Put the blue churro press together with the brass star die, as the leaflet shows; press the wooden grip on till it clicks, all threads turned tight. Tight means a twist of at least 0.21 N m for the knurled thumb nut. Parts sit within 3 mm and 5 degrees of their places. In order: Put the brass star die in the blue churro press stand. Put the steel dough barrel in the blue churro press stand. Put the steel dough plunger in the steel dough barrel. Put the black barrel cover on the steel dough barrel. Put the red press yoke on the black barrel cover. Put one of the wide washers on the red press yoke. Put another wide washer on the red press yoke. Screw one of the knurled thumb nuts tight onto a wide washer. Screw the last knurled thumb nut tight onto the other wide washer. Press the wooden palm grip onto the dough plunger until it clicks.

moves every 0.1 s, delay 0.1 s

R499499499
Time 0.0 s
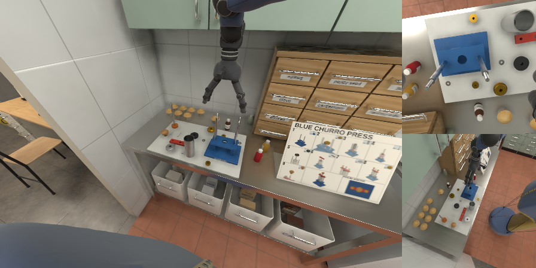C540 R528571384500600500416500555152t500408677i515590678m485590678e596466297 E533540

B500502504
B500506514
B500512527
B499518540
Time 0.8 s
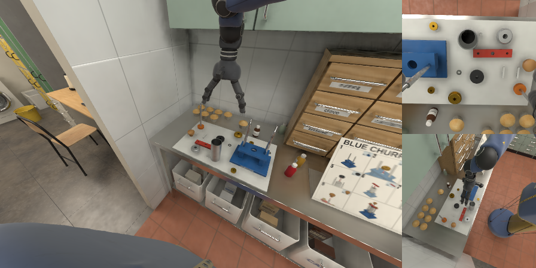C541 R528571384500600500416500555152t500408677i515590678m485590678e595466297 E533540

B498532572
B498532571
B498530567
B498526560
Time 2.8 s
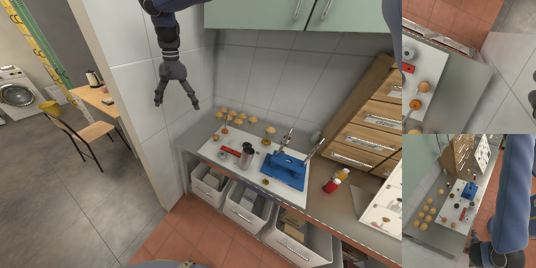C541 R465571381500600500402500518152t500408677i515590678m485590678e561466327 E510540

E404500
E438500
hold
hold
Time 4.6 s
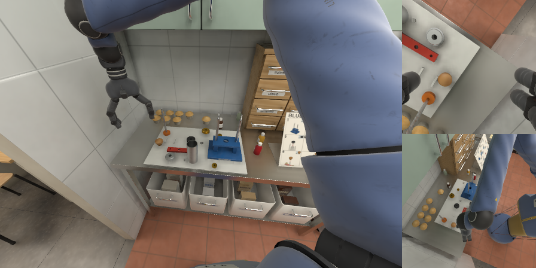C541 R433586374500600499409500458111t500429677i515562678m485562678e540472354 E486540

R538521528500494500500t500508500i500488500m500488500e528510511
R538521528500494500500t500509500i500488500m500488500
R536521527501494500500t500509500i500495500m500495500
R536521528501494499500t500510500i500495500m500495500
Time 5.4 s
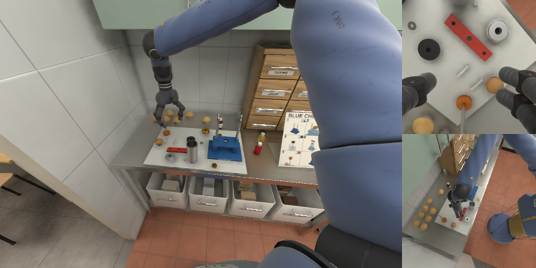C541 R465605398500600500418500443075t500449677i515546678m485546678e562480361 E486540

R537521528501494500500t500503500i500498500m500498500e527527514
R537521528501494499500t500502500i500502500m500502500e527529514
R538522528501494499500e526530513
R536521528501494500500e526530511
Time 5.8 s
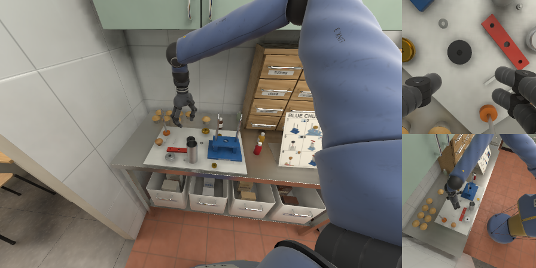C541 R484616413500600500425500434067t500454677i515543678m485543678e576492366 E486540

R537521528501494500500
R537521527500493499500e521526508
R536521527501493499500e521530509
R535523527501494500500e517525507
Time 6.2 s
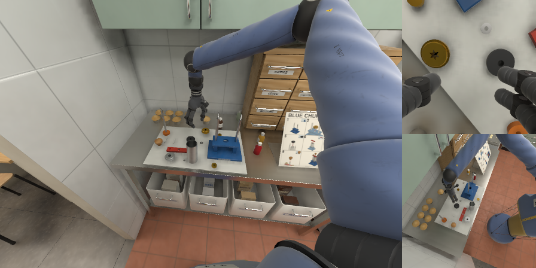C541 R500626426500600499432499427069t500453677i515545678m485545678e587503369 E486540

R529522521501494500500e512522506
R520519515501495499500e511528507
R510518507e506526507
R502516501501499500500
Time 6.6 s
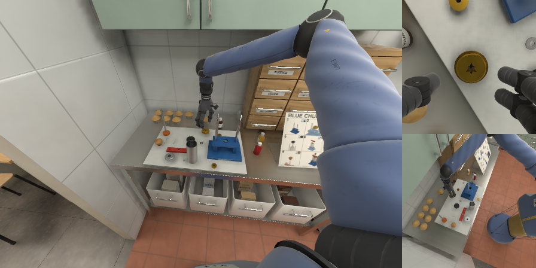C541 R511635435500600499438500422069t500453677i515545678m485545678e591511371 E486540

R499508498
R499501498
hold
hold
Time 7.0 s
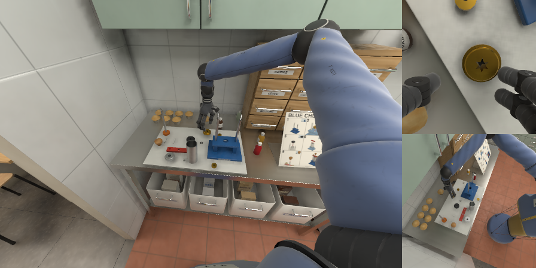C541 R512640436500600500439500421069t500453677i515545678m485545678e592514372 E486540

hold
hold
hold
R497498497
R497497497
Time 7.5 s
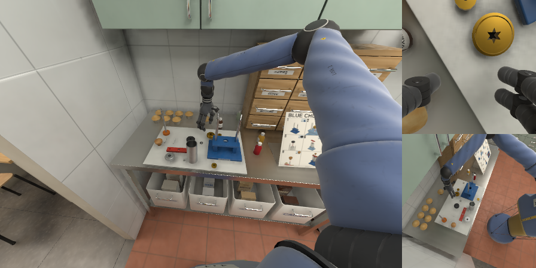C541 R512640436500600500439500421069t500453677i515545678m485545678e592514372 E486540

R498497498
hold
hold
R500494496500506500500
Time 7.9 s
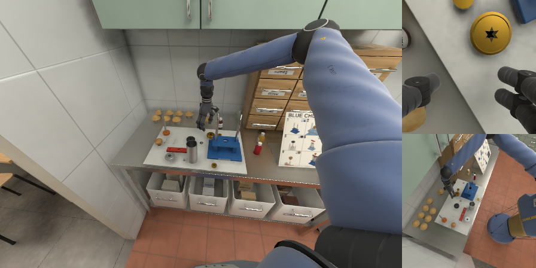C541 R511639435500600500439500421069t500453677i515545678m485545678e592514372 E486540

R502489493500514500500
R504490489500523500500
R506495486500530500500e512507499
R506497485500533499500e512508499
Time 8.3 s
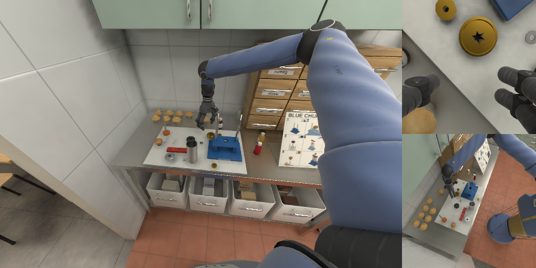C541 R513636432500600500420500440069t500453677i515545678m485545678e596514371 E486540

R505496487500534499500e512509499
R505496487499535500500e512510499
R505496487499535500500e511509499
R505494486500535500500e512505497
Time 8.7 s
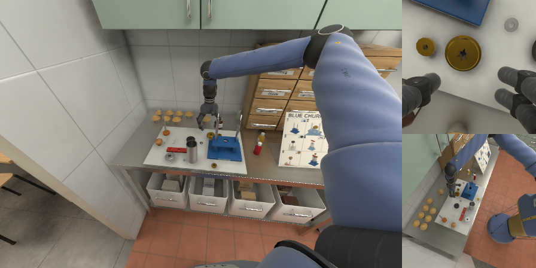C541 R516636427500600500401500490069t500453677i515545678m485545678e602517370 E486540

R507493484500533500500e509494495
R505497486500527500500e506494496
R503503490500520500500e505503499
R502511494499511500500
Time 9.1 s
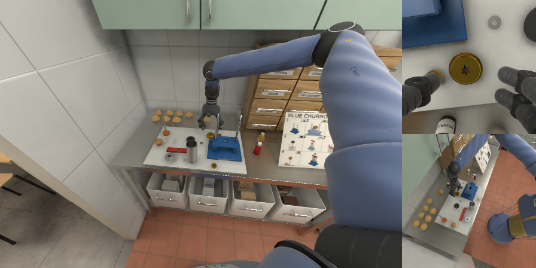C541 R518635421500600500407500538069t500453677i515545678m485545678e607516368 E486540

R500514498500504500500
R499510499
hold
hold
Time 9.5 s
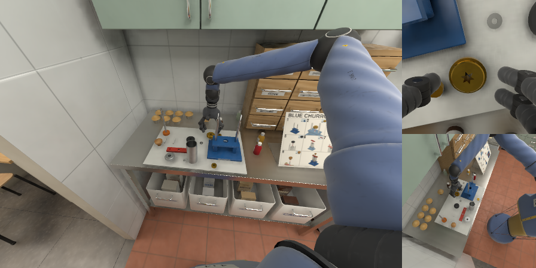C541 R519640420500600500409500541069t500453677i515545678m485545678e607519368 E486540

hold
hold
R501504500t500502500i500499500m500499500
R503510501t500505500i500496500m500496500
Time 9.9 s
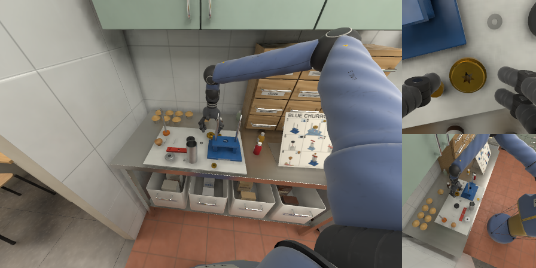C541 R519640420500600500409500541069t500453677i515545678m485545678e608519369 E486540

R503514501t500502500i500499500m500499500
R501515500t500506499i500495500m500495500
R499513499500500500500t500505500i500495500m500495500
R498508498
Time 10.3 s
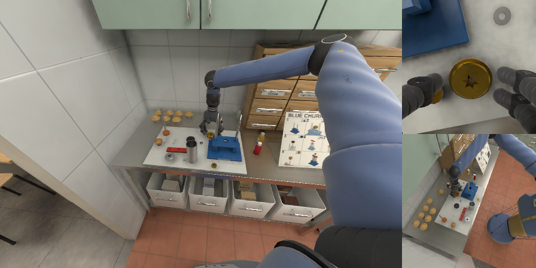C541 R520647421500600500409500541059t500459676i515541678m485541678e607524370 E486540

R499503498t500504500i500495500m500495500
Rt500505500i500495500m500495500
Rt500505500i500495500m500495500
R499499499t500499500i500501500m500499500
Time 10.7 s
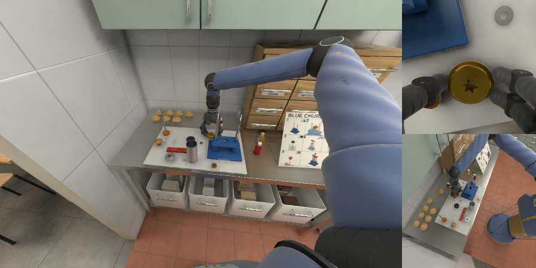C541 R520648421500600500409500541052t500463677i515537678m485536678e607524370 E486540

Rt500507499i500495499m500495499
Rt500515496i500489497m500489497
Rt500521494i500484496m500485496
hold
Rt500520495i500484497m500485497
hold
R499497499
R499491499e497495500
R500484498500499500500
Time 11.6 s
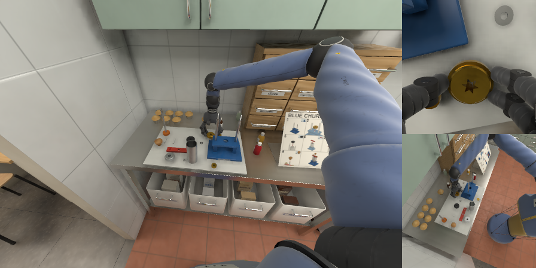C541 R520648421500600500409500541048t500464676i515536678m485535678e607523370 E486540

R507474497500493500500
R517466496500485500500
R526461493500479500500
R533460489500475500500e528477479
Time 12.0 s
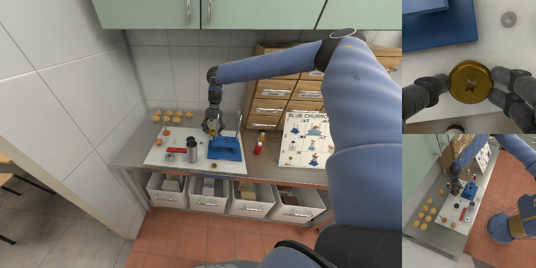C541 R523639420500600500405500530048t500464676i515536678m485535678e612518366 E486540

R534460484499475500500e530476476
R531459479499477499500
R526458477499478499500
R522457477499478499500
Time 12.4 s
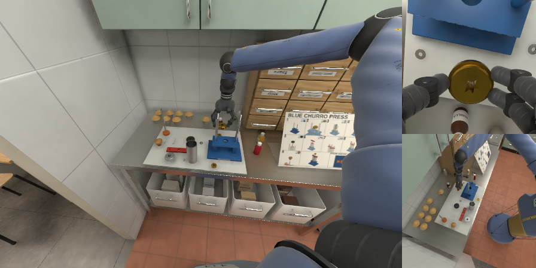C541 R538622414500600500400500493048t500464676i515536678m485535678e625508356 E486540

R515456479499479499500e517481479
R508455482499480500500e510479482
R502452482499479500500e505477484
R497450481499477499500e500476486
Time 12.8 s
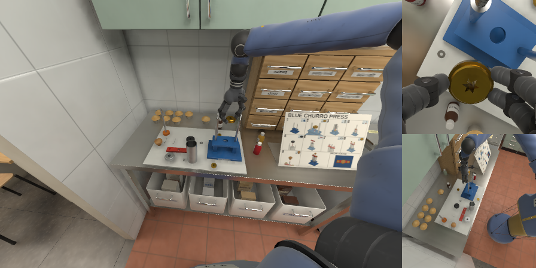C541 R545603405499600500408499461048t500464676i515536678m485535678e634499346 E486540

R490451478500476499500e496476488
R486454475500476499500e494475488
R485463476499477499500e491469485
R487477480499481500500e488466483
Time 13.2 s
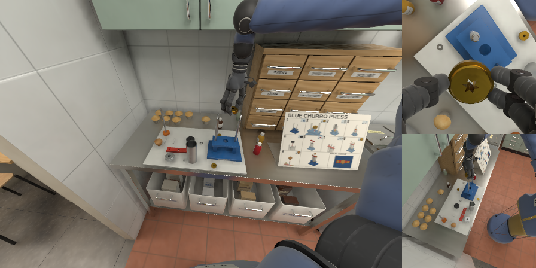C541 R542581395500600501431501428048t500464676i515536678m485535678e633484337 E486540

R491497487499488500500e491476488
R496515494499495500500e497496499
R499533499e502514510
R501544499500500500500e504522515
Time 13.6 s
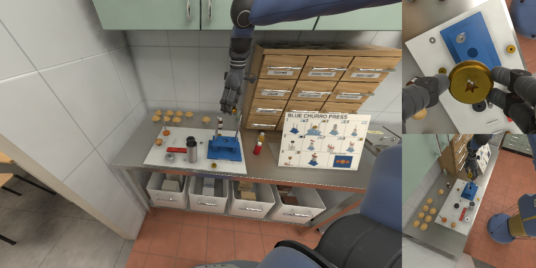C540 R539583391500600500443500418048t500464676i515536678m485535678e631480336 E486540

R500548498e504524516
R499547498e503525516
R499546497e502526516
R499544497e502526515
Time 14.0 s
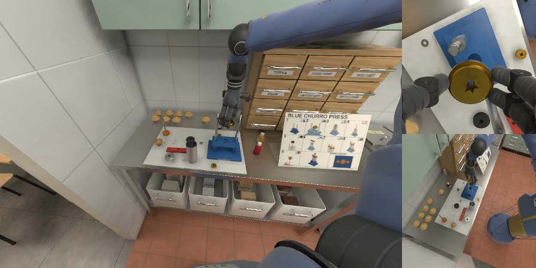C541 R539606391501600500443500418048t500464676i515536678m485535678e630489343 E486540

R499537498e504528514
R499528499e505525511
R500521499e503518508
R499515498e501512506
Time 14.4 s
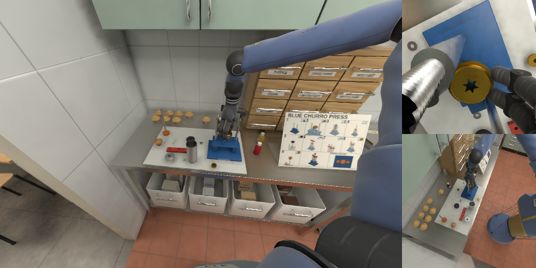C541 R539622391500600500443500418048t500464676i515536678m485535678e631498348 E486540

R499507498e501507503
R499500498
R499498498
hold
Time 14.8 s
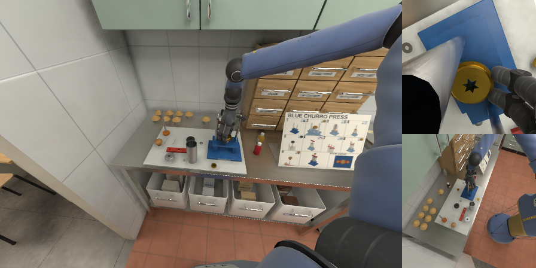C541 R539626391500600500443500418048t500464676i515536678m485535678e631500349 E486540

hold
hold
R497498495
R495499492
R496499494
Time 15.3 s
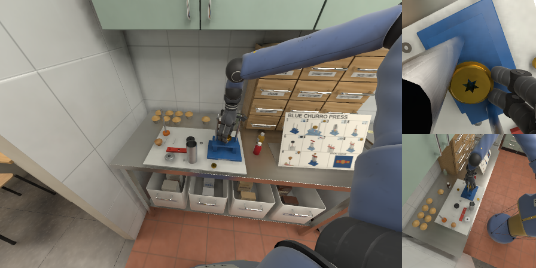C541 R539626389500600500443500418048t500464676i515536678m485535678e631500349 E486540

hold
hold
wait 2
R499499498
R499501498
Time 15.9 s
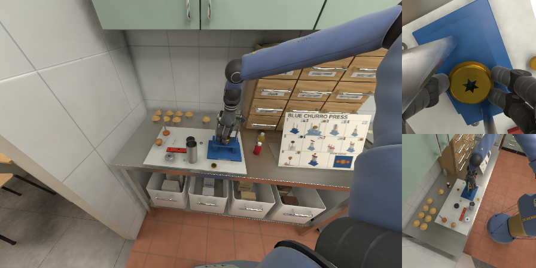C541 R538626389500600500443500418048t500464676i515536678m485535678e630500349 E486540

R499503498
R499503498
hold
hold
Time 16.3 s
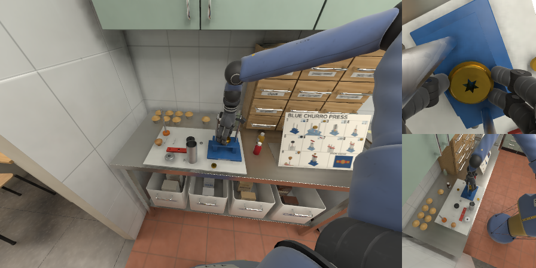C541 R538628389500600500443500418048t500464676i515536678m485535678e630501350 E486540

R499499499t500515496i500488497m500488497
Rt500505499i500496499m500496499
Rt500499500i500501500m500501500
Rt500498500i500502500m500502500
Rt500497500i500503500m500503500
Ri500503500m500503500
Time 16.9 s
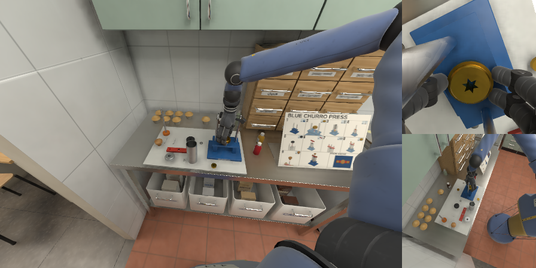C541 R538628389500600500443500418052t500462677i515537678m485536678e630501350 E486540

Rt500498500i500503500m500503500
Ri500503500m500503500
R499498498t500496500i500505500m500505500
R499489498i500505500m500506500
R499477499i500503500m500503500
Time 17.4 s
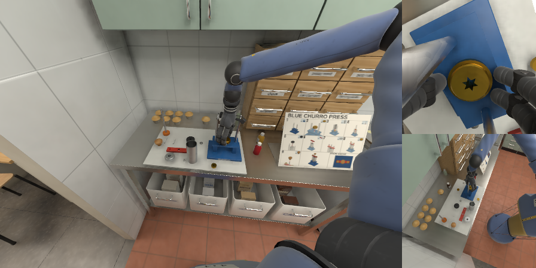C541 R538628389500600500443500418058t500460677i515540678m485540678e630501350 E486540

R499466499i500500501e503485490
R499459499i500499500m500499500e502481487
R499455499e502481487
R498455499e501482488
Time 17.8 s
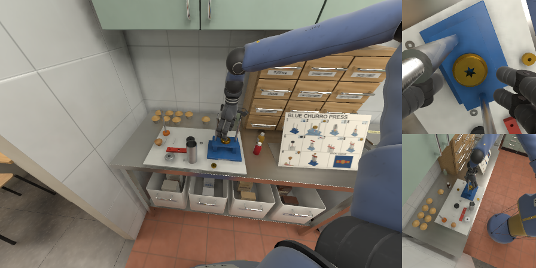C541 R538612389500600500443500418063t500457677i515543678m485543678e632492344 E486540

R499456499e500482488
R499457499e500483488
R499456499e499483488
R498457499e497481488
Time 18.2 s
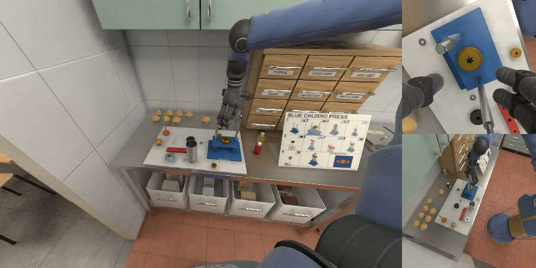C541 R538593389500600500443500418063t500457677i515542678m485543678e632484337 E486540

R498462499e494477487
R495471498500499499500t500496500i500503500m500503500e490475487
R486486498500497499500e485483497
R475501500500495500500i500503500e480494510
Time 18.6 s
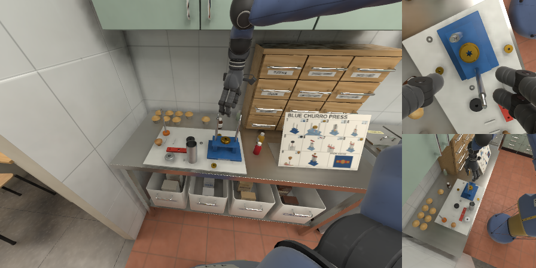C541 R537580389500600500444500417064t500456677i515542678m485543678e629475333 E486540

R464515501499494500500e474501520
R458523500500493500500e469505524
R456527496500493500500e469507525
R456526490500493501500e470508523
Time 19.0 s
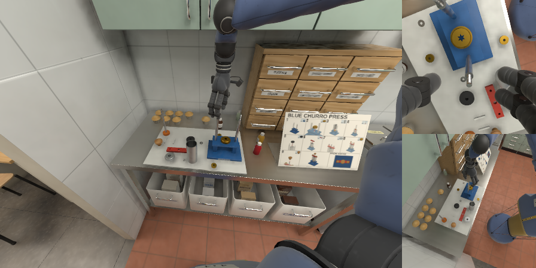C541 R521586389501600500452500412069t500453676i515545678m485545678e613473343 E486540

R459526482501493501500e473509521
R461526475501493501500e475510519
R461525472501494501500e474510518
R463524472500494501500e473510518
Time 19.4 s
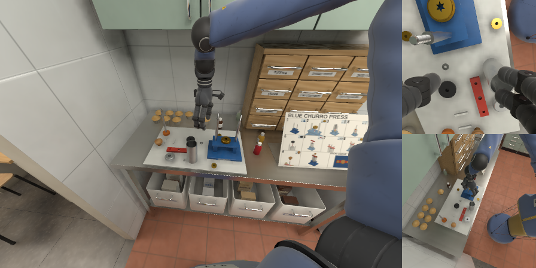C541 R503599381501600500462500408069t500453676i515545678m485545678e599476351 E486540

R468524476500495501500e476511517
R475525481500496501500e480513515
R487523489500497501500e489514512
R496517495
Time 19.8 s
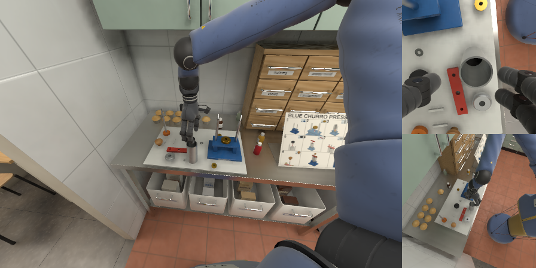C541 R492609373501600500468501405069t500453676i515545678m485545678e590479356 E486540

R500509498
hold
hold
hold
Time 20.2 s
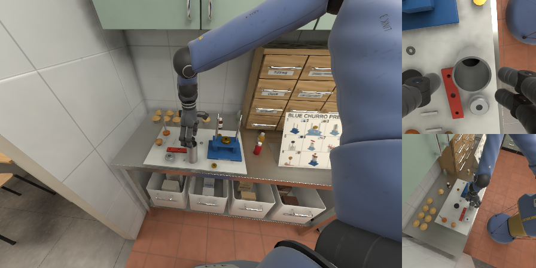C541 R491614372500600500469500405069t500453676i515545678m485545678e588482358 E486540

R499505497t500502500i500499500m500499500
R499512496t500505500i500496500m500496500
R499517497t500502500i500499500m500499500
R499518498t500506500i500495500m500495500
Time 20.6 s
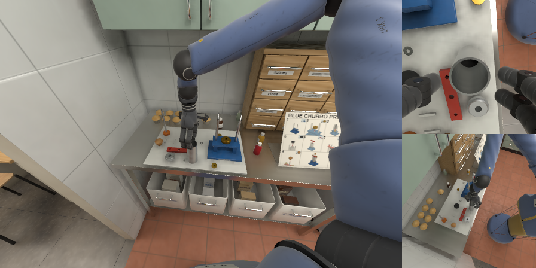C541 R490618371500600500469500405065t500456677i515543678m485544678e588485361 E486540

R499514498t500505500i500495500m500495500
R499509499e499505503
Rt500505500i500495500m500495500e499503501
R499500498t500505500i500495500m500495500
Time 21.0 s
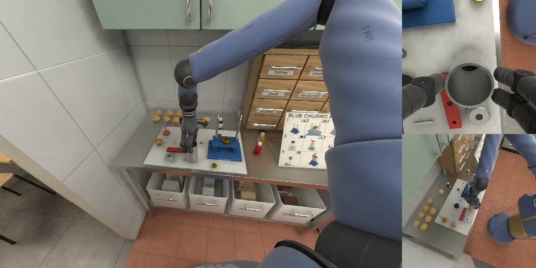C541 R490624371500600500469500405057t500460677i515539678m485539678e586487362 E486540

Rt500501500i500495500
Rt500499500i500495500m500495500
Ri500501500m500495500
Rt500502500i500499500m500499500
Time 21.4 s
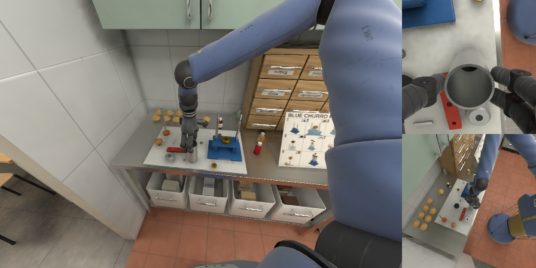C541 R490624371500600500469500405052t500460677i515536678m485534678e586487362 E486540

Rt500510498i500494499m500496499
Rt500518495i500487497m500490497
Rt500522494i500484496m500486496
Rt500520494
R499497498t500520495i500484496m500485497
R499492498
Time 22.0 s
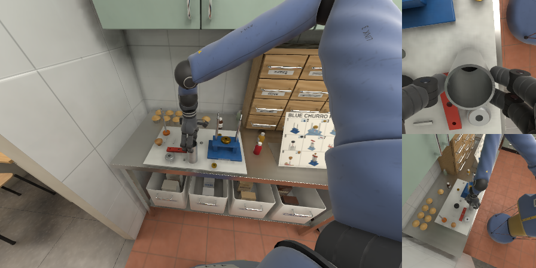C541 R490624371500600500469500405048t500463676i515534678m485533678e587487362 E486540

R500485499
R506479497m500485496
R514474494
R527472491500499500500e531487483
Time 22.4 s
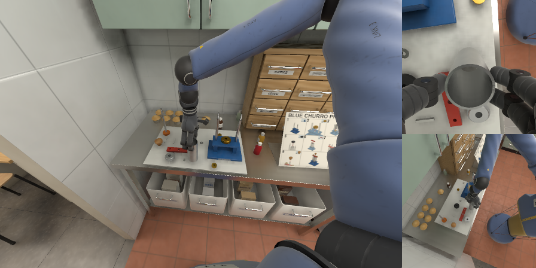C541 R493618370500600500469500405048t500464676i515534678m485534678e592484358 E486540

R538474487e540488479
R542475487e546493477
R542475489500499500500e546495474
R542473494e545495472
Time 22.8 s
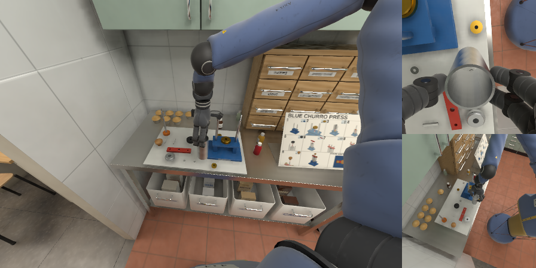C541 R507609367499600501470500405048t500464676i515534678m485533678e607480351 E486540

R541472500499499499500e542497473
R536473513499499499500e534499477
R531475526500498499500e524500483
R527480536e515501490
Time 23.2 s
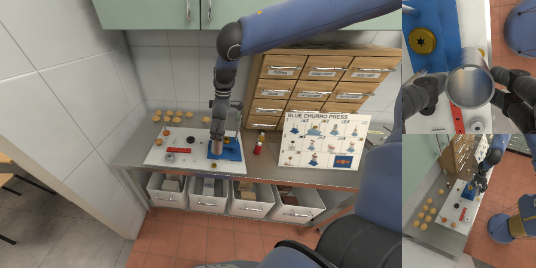C541 R526597370499600500472500404048t500464676i515534678m485533678e627478337 E486540

R523485540500499499500e508503496
R518493536e503504500
R513499527
R508506514501499499500
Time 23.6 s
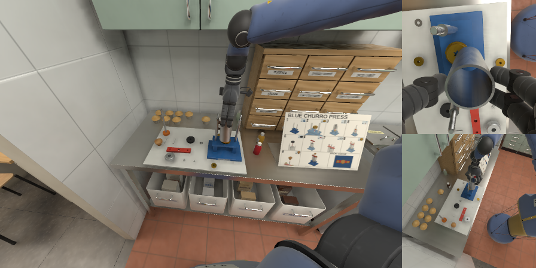C541 R536593385499600499474499404048t500464676i515534678m485533678e630480336 E486540

R502509505
R499506500501500499500
hold
hold
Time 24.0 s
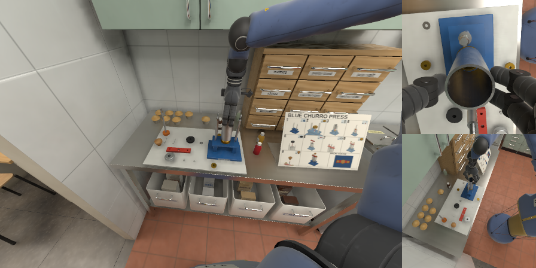C541 R538597388500600500474500403048t500464676i515534678m485533678e630481337 E486540

hold
R500500499
R500503500
R499504500
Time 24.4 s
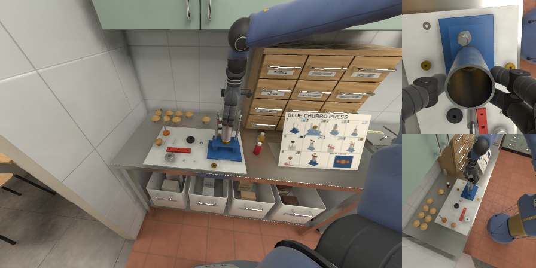C541 R538597388500600500474500403048t500464676i515534678m485533678e630482338 E486540

R499503499
R499501498
hold
hold
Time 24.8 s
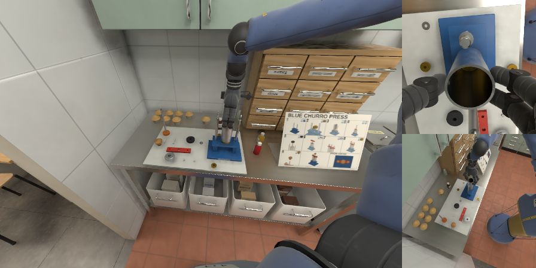C541 R538600388500600500474500403048t500464676i515534678m485533678e630483339 E486540

R499498499t500515496i500488497m500489497
Rt500505499i500496499m500496499
Rt500499500i500501500m500501500
Rt500498500i500502500m500502500
R499498498t500497500i500503500m500503500
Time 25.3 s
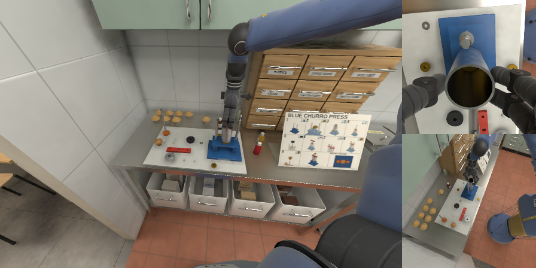C541 R538600389500600500474500403050t500462677i515535678m485534678e630483339 E486540

Rt500497500i500503500m500503500
hold
Rt500499500m500502500
R499497498t500497500i500504500m500505500
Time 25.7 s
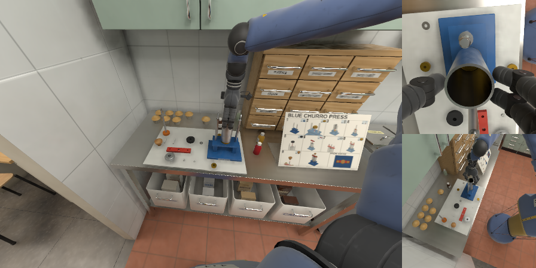C541 R538600389500600500474500403057t500459677i515539678m485538678e630483339 E486540

R499488498
R499478499e500491493
R497466499e498485490
R493458498t500504500i500496500m500496500e494482490
